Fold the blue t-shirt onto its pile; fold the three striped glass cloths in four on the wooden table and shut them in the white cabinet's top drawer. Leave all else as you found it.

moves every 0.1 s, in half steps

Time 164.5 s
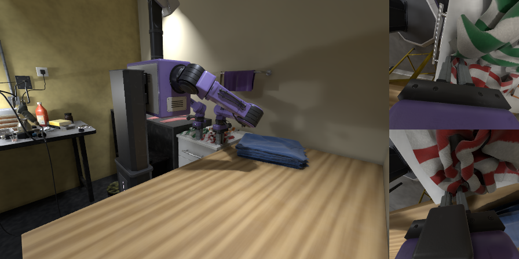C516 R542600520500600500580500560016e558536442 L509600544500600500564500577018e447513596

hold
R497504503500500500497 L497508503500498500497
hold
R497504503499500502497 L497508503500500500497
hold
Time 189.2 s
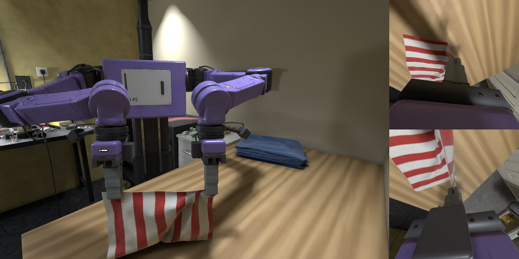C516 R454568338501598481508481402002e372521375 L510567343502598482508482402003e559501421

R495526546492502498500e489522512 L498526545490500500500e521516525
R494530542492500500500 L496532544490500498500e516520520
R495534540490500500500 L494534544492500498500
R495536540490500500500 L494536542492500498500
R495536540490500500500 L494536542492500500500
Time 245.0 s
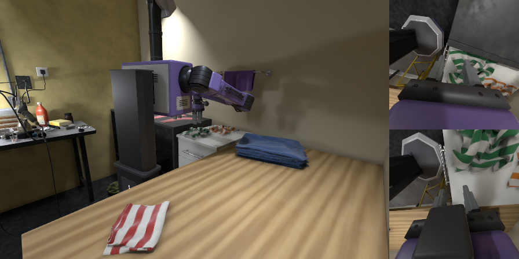C516 R504572543501600500564500577042e563527488 L469570575499600501560500580044e384505593

R445554540 L524568482499500498500
R458544531 L519556488e550532504
R477528520501502502500 L510534494e540518503
R488514510 Le530512502
hold
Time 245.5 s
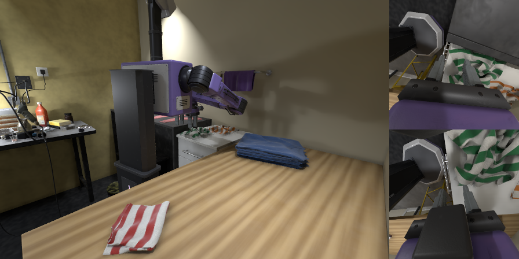C516 R498579548500600500564500576042e556532494 L473579572500600500560500580044e390510594

hold
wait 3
R498502504 L498504504
R497502507 L497504507
L495504508
hold
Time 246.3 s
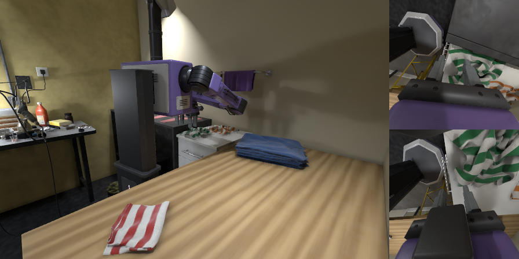C516 R497579548500600500564500576042e556533494 L473579573500600500560500580044e389511594

hold
hold
hold
R493510497500500500493 L499510498500500500494
R490518492500502500500 L500518496
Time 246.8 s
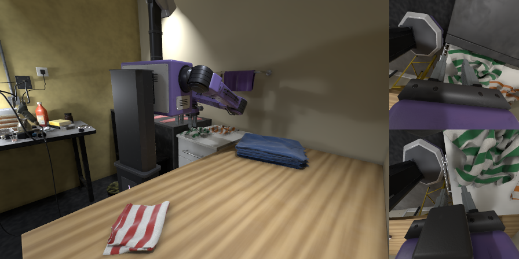C516 R497579548500600500564500576035e556533494 L473580573500600500560500580038e389511593

R486530485499504498497 L500530488
R484540482e506526465 L500538486
R484546482500506500500e504532462 L499546484
R485552484500506500500e505534459 L499552487
R491550489500506500500e506528461 L498554494
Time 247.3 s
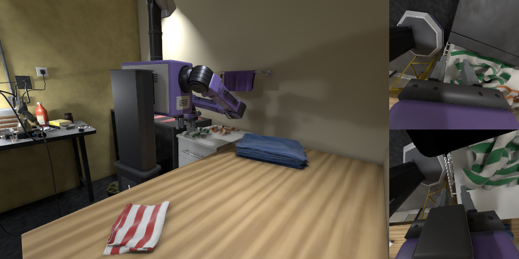C516 R495587545500600500567500574032e554538491 L473587570500600500560500580038e391514593

R494550494e505524463 L498556497
R497548499e503522465 L498556501
R498546501e504520466 L497556499
R498542501e506518468 L498546501
R498534501e508514471 L498534501
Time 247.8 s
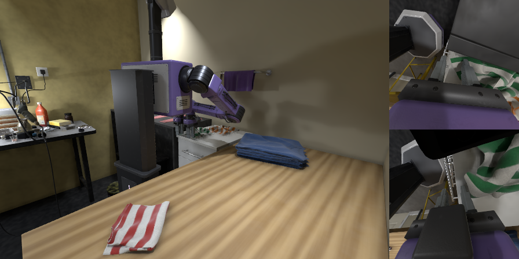C516 R494597544500600500568500573032e552542488 L473599570500600500560500580038e393520592

R497522502 L498520501
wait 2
R498502501
hold
L497506502
R503502508 L499506506
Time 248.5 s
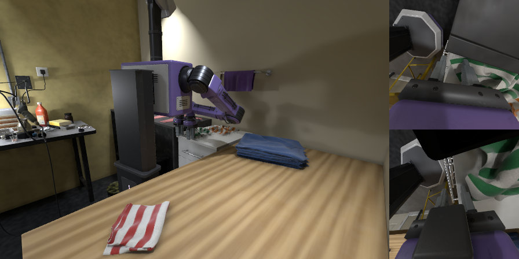C516 R494599544500600500568500573032e552544488 L473600570500600501560499580038e393521592

R508502512502500499500 L503506508501500497500
R511502517502500496500 L505506511
R512502516504500495500 L506506513503500498500
R511502517 L504506514503500498500
R511502517503500498500 L506506513503500498500
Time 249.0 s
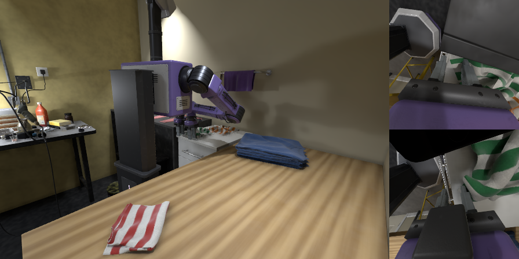C516 R497599546503600502568497573032e552543488 L475600572502600503560497580037e393521592

R511502517503500498500 L506506513503500498500
R511502517e512500478 L506506513503500498500
R508508512
R504514507 L501508509
R500512504502500499500
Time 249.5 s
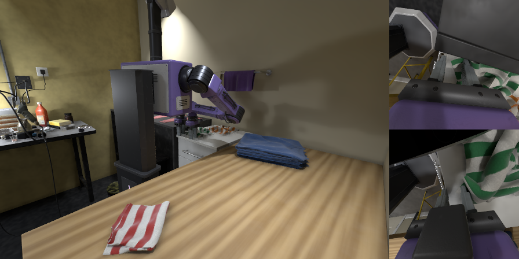C516 R499600548503600503568495573032e552543488 L476600573503600504560495580039e394520592

hold
hold
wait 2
R499500503 L499506506498500501500
R500496504 L502506506497500502500
R503496508 L503504508
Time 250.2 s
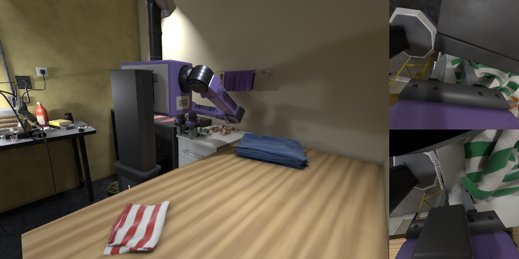C516 R499600548504600504568494573032e552543488 L476600573502600503560496580037e394520592

R508498512 L504504509
R510500515 L504506509
R511502517 L504506509502500499500
R507504515 L500506507e521508499
R503508508 L499506506503500498500
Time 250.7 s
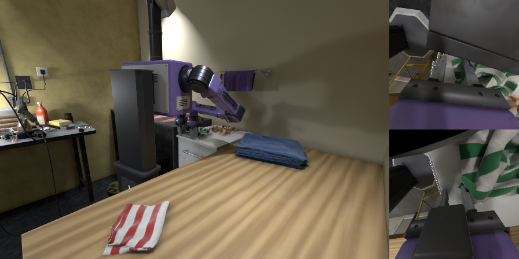C516 R501599551504600504568494573032e552542489 L477600575502600503560496580038e395520592

R499508503
R498510501 L498508504
Re509506477
hold
hold
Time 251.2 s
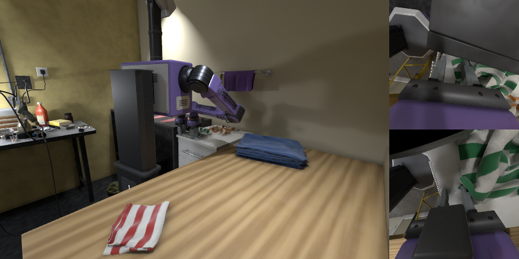C516 R501600551504600504568494573032e552543488 L477600575503600504560495580038e394521592

hold
R499506503500500500497 L498508504502500499497
hold
R500506504499502498497 L498508504502500499497
L499508506500500500497
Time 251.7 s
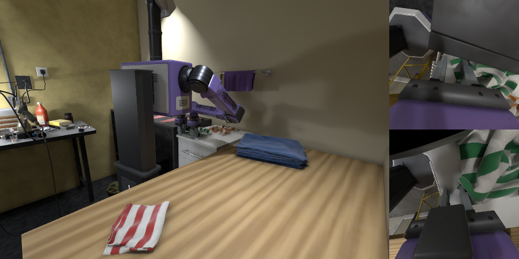C516 R501600551504600504568495573027e552543488 L477600574503600504560495579034e394521592

R500506504500500500497 L499508506500500500497
L500508507502500499497
R500506504500500500497
L500508507502498499497
R499506503499500498497
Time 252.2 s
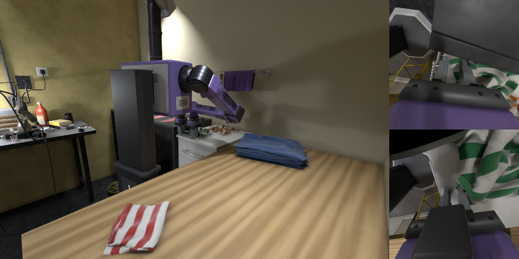C516 R501600551504600504568495573021e552543488 L477600574503600504561495579029e394521592

L500508507502500499497
R499504503500500500497 L500508507502500499500
L500508507502500499497
R499506503500500500497
L502508506500500500497
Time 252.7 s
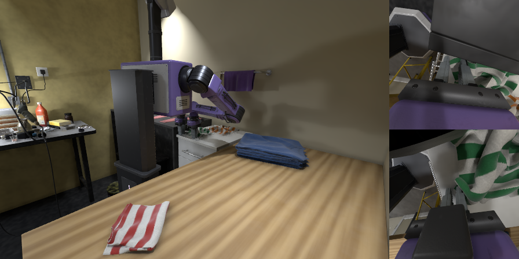C516 R501600551504600504568494573012e552543488 L477600574503600504560495580025e394521592

R499506503500500500497
L500508504500500500497
R499506503498500501497
L497508502500500500497
R497506502498500501497
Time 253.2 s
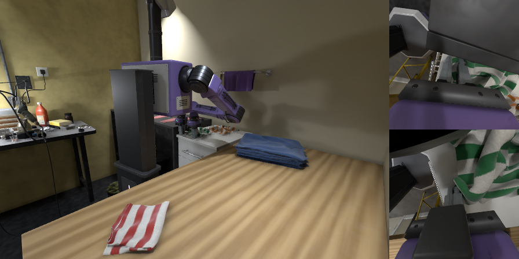C516 R501600551504600504568494573003e552543488 L477600575503600504560495579016e394521592

L497508502500500500497
hold
L497508502500498500497
hold
R497506502500500500507 L496508500498500501497
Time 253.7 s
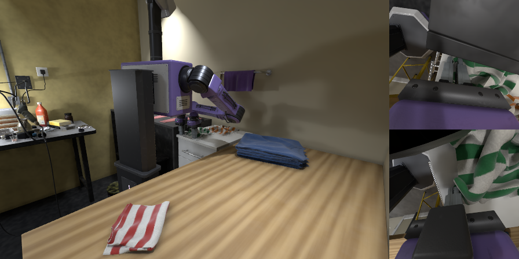C516 R501600551504600504568495573001e552543488 L477600575503600505560494580011e394521592

hold
L496508500498500501497
hold
hold
hold
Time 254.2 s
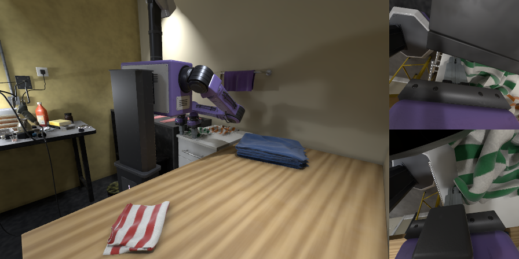C516 R501600551504600504568494573002e552543488 L477600575503600505560494580003e394521592

L497508502498500501497
hold
R498506501
L497508502500500500507
hold
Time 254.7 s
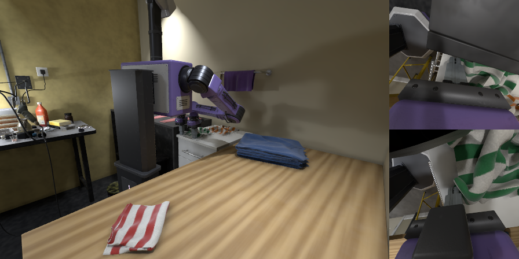C516 R501600551504600504568494573002e552543488 L477600575503600504560495580002e394521592

hold
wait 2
R498506501499500498504 L497508502498500501504
R498504501 L497506502
R498494501 L498496501
R498480501 L498484501500500500500
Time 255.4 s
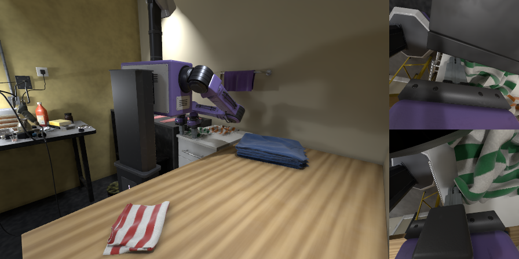C516 R501600551504600504568494573001e552542489 L477600575503600504560495580002e394520592

R500460500e524484485 L502462499e520486506
R501444497e526478486 L503446498e520478506
R504434495502500503500e533476477 L507434496499500498500e521474508
R508432495506498506500e539472468 L508434497e523470509
R516436492509498506500e546474454 L512438500498500497500
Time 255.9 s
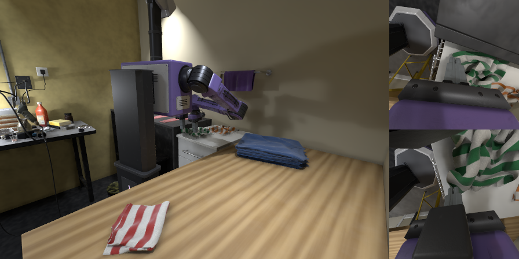C516 R502588550503600506568494573001e556538489 L478588574504600504560494580002e394516593

R524440489512496507500e547474444 L514440503497500495500
R530442488512496507500e549474435 L515444505
R535444487512496507500e547474429 L515444505497500495500
R536446486513496509500e546474423 L514446503498502494500
R539448487514496510500e544476413 L514448503496502491500
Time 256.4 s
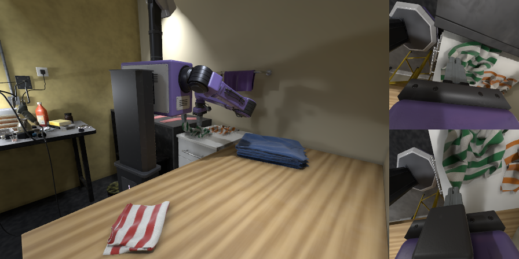C516 R509576547497599515566491574001e563533480 L482576574507600502560494580002e394511594

R537448488515494512500e541476408 L511450502494502487500
R539448487516494514500e536474401 L511450502493502485500
R539450487517494515500e533472396 L509450504494504483500
R541452486517494515500 L509452504494504483500
R542452487517494515500 L508454502493504481500
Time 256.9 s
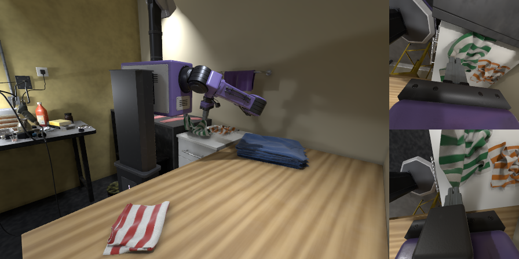C516 R519563544485595527564488576001e570528465 L485563575519598498561490579002e389508594

R545454488517494515500e524442389 L509456504492504484500
R545454488516494518500e522426386 L507458503491504482500
R546458487515494516500e516422388 L507460503492504484500
R538464490514494515500e507434400 L504466502493504485500
R531474492512496511500e499450417 L502474503495502489500
